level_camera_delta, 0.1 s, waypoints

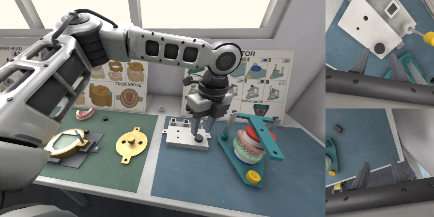R 479 165 131, 0 100 -1, 96 0 -29, 44. L 124 255 256, 0 100 0, 93 0 37, 45. Base. Camera 327, 0 57 82, 100 0 0

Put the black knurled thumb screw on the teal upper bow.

R500500500500499500500 L500532501500499500500 B500500500
